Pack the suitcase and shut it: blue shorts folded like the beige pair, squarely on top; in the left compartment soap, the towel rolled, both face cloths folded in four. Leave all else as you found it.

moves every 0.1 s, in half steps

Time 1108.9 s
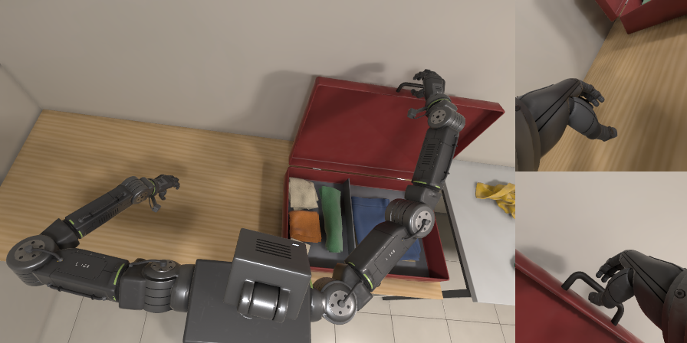C563 R649652416504571571504429571028t512519604i518560605m503559605r489560602l477562592e624667304 L443752348500600500438500422050t512492605i518430605m503430605r489429602l477427592e387685273

R498512510
hold
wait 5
R500498494
hold
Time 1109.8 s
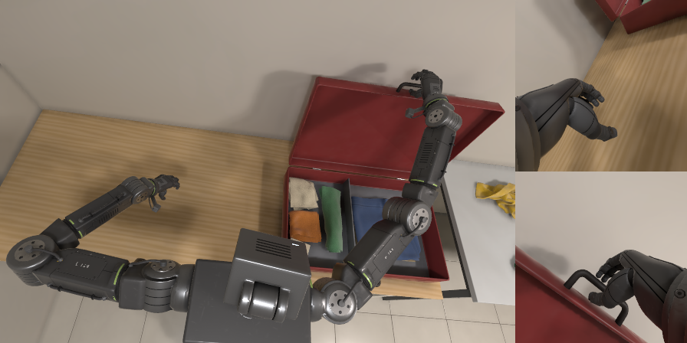C563 R649653417505571571504429571028t512519604i518560605m503559605r489560602l477562592e623667306 L443752348500600500438500422050t512492605i518430605m503430605r489429602l477427592e387685273

hold
R499498496
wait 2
Rt500505500i500496500m500496500r500496500l500495500
R499500496
Rt500505500i500496500m500496500r500496500l500495500
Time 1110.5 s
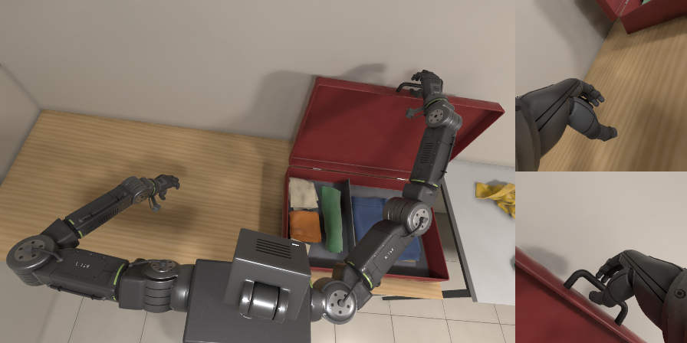C563 R649653417505571571504429571022t513522604i518557605m503557605r489558602l477558592e623667305 L443752348500600500438500422050t512492605i518430605m503430605r489429602l477427592e387685273

Rt500502500r500496500l500496500
Rt501507498i500496499
Rt500501500i500498500m500499500r500499500
Rt500505499i500497500m500499500r500499500
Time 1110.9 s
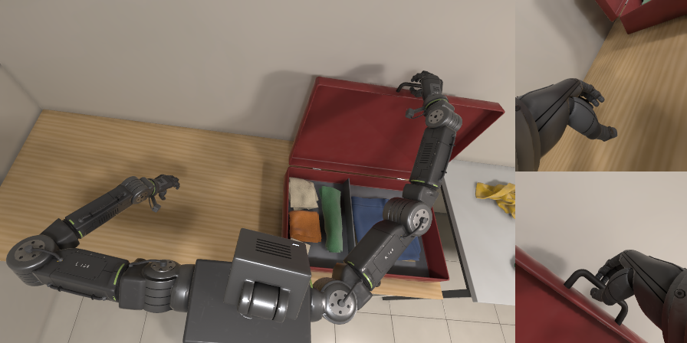C563 R649654417505571571504429571014t513527603i518553605m503555605r489554602l477555592e623667305 L443752348500600500438500422050t512492605i518430605m503430605r489429602l477427592e387685273

Rt501515495i499493498m500495499
Rt500501500i500499500m500499500
Rt501510497i500495498m500497499r500495500l500496500
Rt499495502i500504502m500501501r500499500l500501500
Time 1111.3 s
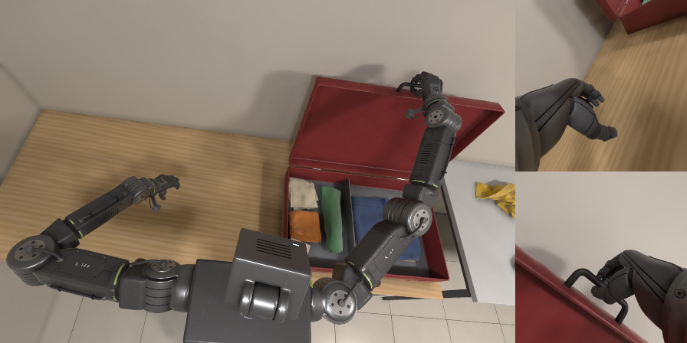C563 R649654417505571571504429571009t513530603i518550604m503552605r489553602l477554592e623667305 L443752348500600500438500422050t512492605i518430605m503430605r489429602l477427592e387685273

Ri500503501l500501500
R499498496t499495501i500500501m500497501r500497500l500496500
R499500496t500498500i500496500m500495500r500496500l500495500
Rm500495500l500495500
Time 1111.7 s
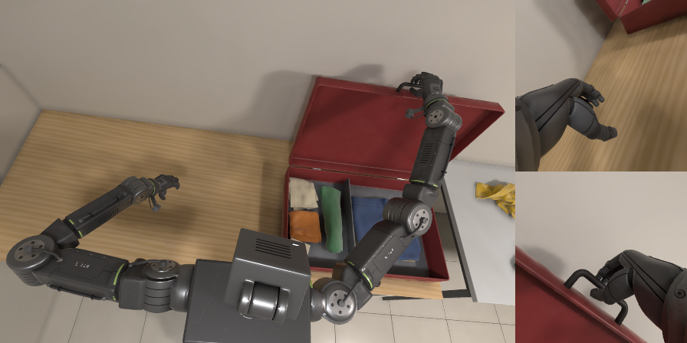C563 R649654417505571571504429571012t512525605i518550605m503550605r489549602l477551592e623667305 L443752348500600500438500422050t512492605i518430605m503430605r489429602l477427592e387685273

Ri500496500m500495500r500495500l500495500
Ri500495500m500495500r500495500l500495500
Rm500495500r501500500l500495500
Ri500495500m500496500r500501499l500499500
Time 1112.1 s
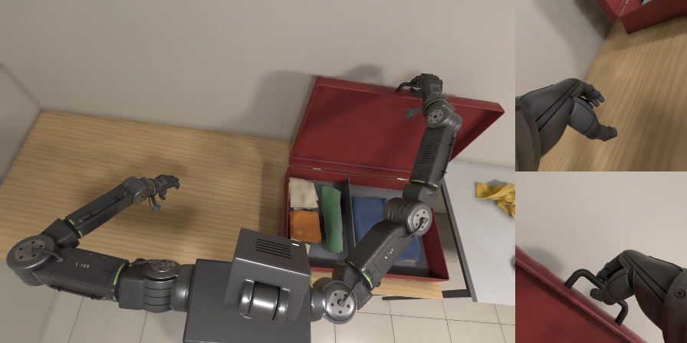C563 R649654417505571571504429571007t513526604i518546606m503545606r489547603l476546592e623667305 L443752348500600500438500422050t512492605i518430605m503430605r489429602l477427592e387685273

Rt501508498i500497498m500498498r500498499l501499500
Rt502519494i499491496m500496497r500498499l501498499
Rt503528487i499486492m501493495r501497499
Rt503527486i499486492r501496498l501497499
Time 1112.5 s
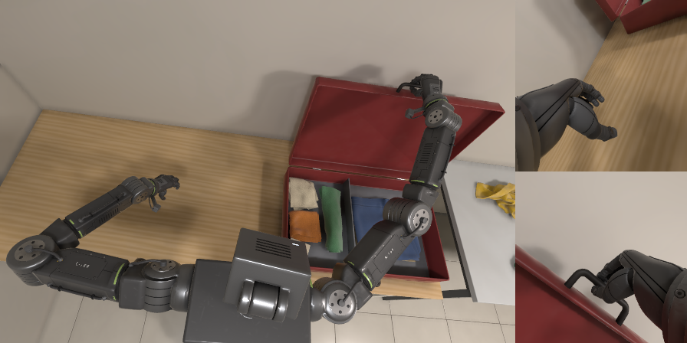C563 R649654417505571570504429571000t513531603i518543605m503543604r490546602l477546592e623667305 L443752348500600500438500422050t512492605i518430605m503430605r489429602l477427592e387685273

Rt503526487i498485493m501492496
Ri497487494m500494497
hold
hold
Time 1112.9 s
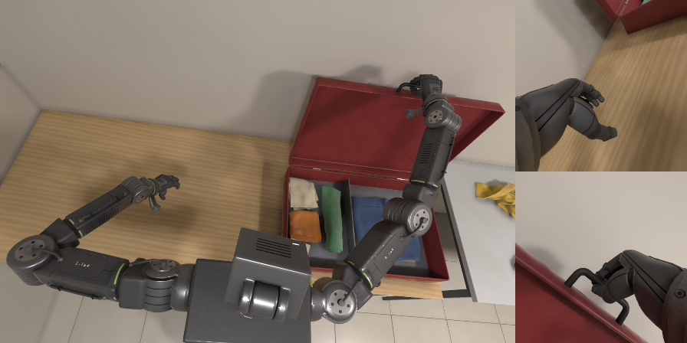C563 R649654417505571570504429571000t514532603i521542604m505541604r490545601l477546592e623667305 L443752348500600500438500422050t512492605i518430605m503430605r489429602l477427592e387685273

Rl500496499
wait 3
Rm500496498l501496499
R496496493
hold
Ri495487493m499497498l502495498
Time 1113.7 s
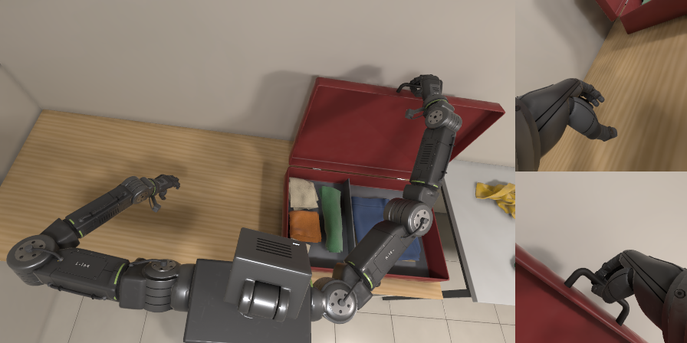C563 R649654417505571571504429571000t514532603i521541604m505540604r490544601l477546592e623668305 L443752348500600500438500422050t512492605i518430605m503430605r489429602l477427592e387685273

hold
hold
R497494494
Re491508511
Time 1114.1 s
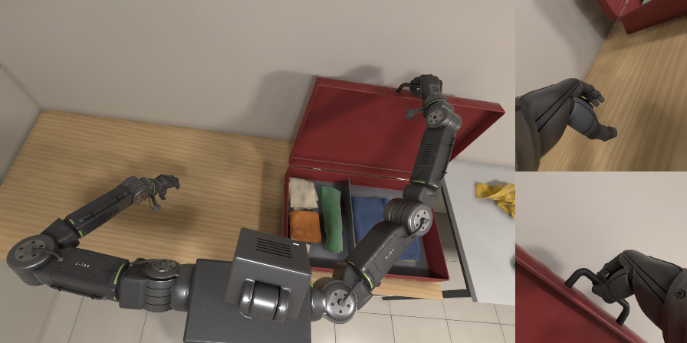C563 R649654417505571570503429571000t513532603i519542604m503540604r490544601l477546592e624668305 L443752348500600500438500422050t512492605i518430605m503430605r489429602l477427592e387685273

Re488516516
Re485520519
Re481522523
Re479520525
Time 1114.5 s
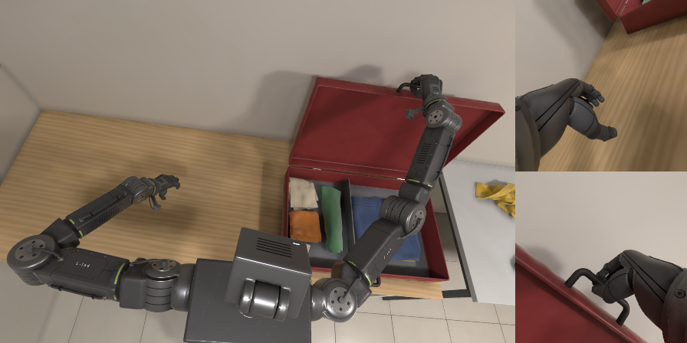C563 R649654417505571570503429571000t513532603i518541604m503540604r490544601l477545592e622671307 L443752348500600500438500422050t512492605i518430605m503430605r489429602l477427592e387685272

Re475522523
Rt503526487i498488494m501497499l502496498e473516527
Re472514526
R498494489
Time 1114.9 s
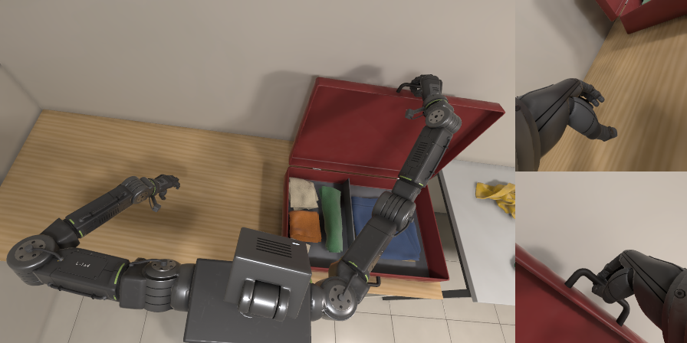C563 R649654417505571571503429571000t513532603i517542604m504540604r490544601l477546592e619674311 L443752348500600500438500422050t512492605i518430605m503430605r489429602l477427592e387685272

R498494483
R498492474501502501500
R499490466
R498488456
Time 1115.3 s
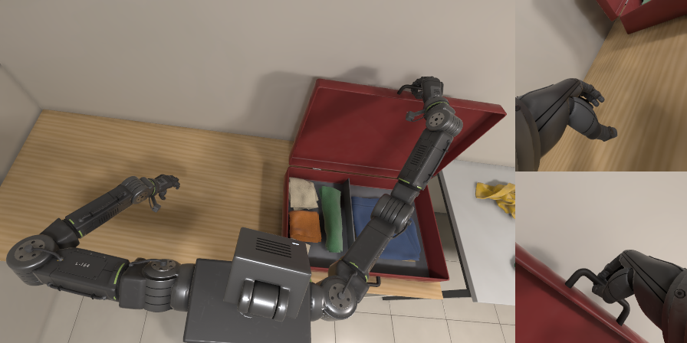C563 R649653413505570571504429570000t513532603i516542604m504540604r490544601l477546591e620678310 L443752348500600500438500422050t512492605i518430605m503430605r489429602l477427592e387685272

R497488446501500501500
R496488436504500502500
R495488426i500489495l502497499
R495488418m500498499
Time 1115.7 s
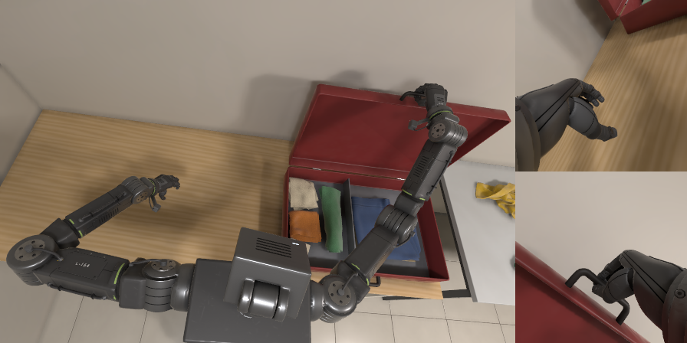C563 R648652404505569572504428569000t513532603i516542604m504540604r490545601l477546592e625685304 L443752348500600500438500422050t512492605i518430605m503430605r489429602l477427592e387685272

R495488409503500503500
R494490405
R495494404504500502500
R495498404
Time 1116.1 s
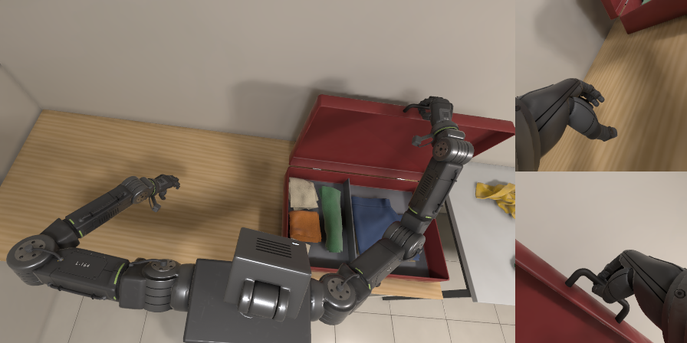C563 R647651390506567574504426567000t513532603i516542604m504540604r490545601l477546592e632692293 L443752348500600500438500422050t512492605i518430605m503430605r489429602l477427592e387685273

R495500404503498500500
R495502404501498501500l501496499
R495506404503498503500
R494508405503498503500
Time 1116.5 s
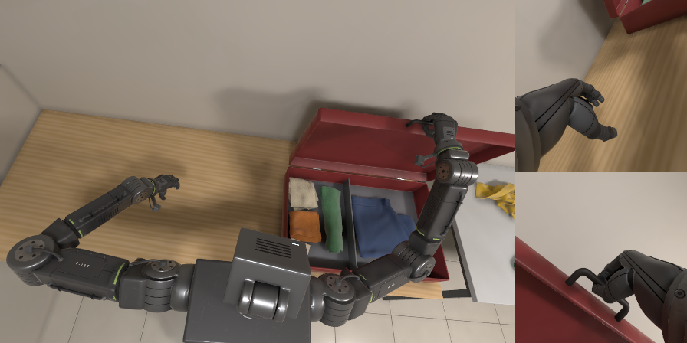C563 R646652375505566575504425566000t513532603i516541604m504540604r490544601l477546592e639696279 L443752348500600500438500422050t512492605i518430605m503430605r489429602l477427592e387685273

R494512405
R493514406501498501500t503526486l500496498
R494516408503500500500i500490495
R494520408
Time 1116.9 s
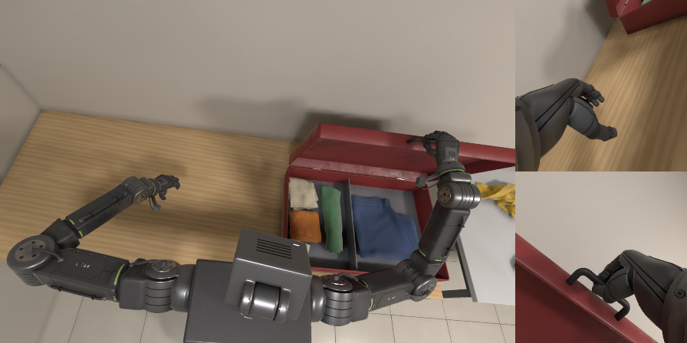C563 R645655361505564577503423564000t513532603i515541604m504539604r490544601l477546591e641702267 L443752348500600500438500422050t512492605i518430605m503430605r489429602l477427592e387685273

R494522408503500500500m500499499
R497526408501500501500
R497528408501500501500m500496497
R497530411501500501500
